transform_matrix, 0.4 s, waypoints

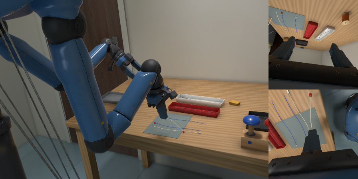R 452 -249 101, 22 -2 -97, -97 4 -22, 0. L 655 20 190, 19 -68 -71, 97 25 2, 94. Camera -345 -780 597, 71 60 -36, 60 -79 -12
right matrix: -0.039 -0.974 0.224 0.452 -0.999 0.035 -0.022 -0.249 0.014 -0.224 -0.974 0.101; gripper: 0.000
left matrix: -0.165 0.967 0.192 0.655 0.690 0.252 -0.678 0.020 -0.704 0.020 -0.709 0.190; gripper: 0.094

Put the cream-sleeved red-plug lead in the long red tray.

right matrix: -0.039 -0.973 0.229 0.452 -0.999 0.036 -0.019 -0.249 0.010 -0.229 -0.973 0.103
left matrix: -0.165 0.967 0.192 0.655 0.690 0.253 -0.678 0.020 -0.704 0.020 -0.710 0.190
